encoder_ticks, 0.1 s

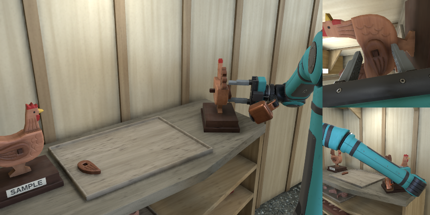R joints 27 2 120 89 93 143, 647 -52 126, 41 91 1, 7 -3 -100, 58. Camera -454 515 565, 89 -24 -38, -26 -96 -1
2359,2072,3417,3057,3105,3673,58

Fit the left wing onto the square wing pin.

2389,2074,3414,3040,3132,3674,58
